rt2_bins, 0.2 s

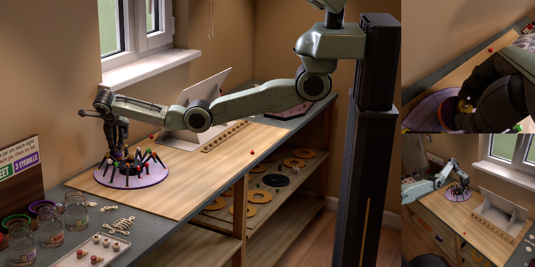R 806 -162 94, 0 0 -100, -12 -99 0, 18, tips 19 37 148, 31 75 150, 8 73 150, -14 51 67. Base. Camera 281 1857 979, 9 -92 -37, -100 -10 1

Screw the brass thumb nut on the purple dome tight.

0 128 128 128 128 128 148 217 127 121 129 129 132 129 128 131 129 128 127 128 128 128 128
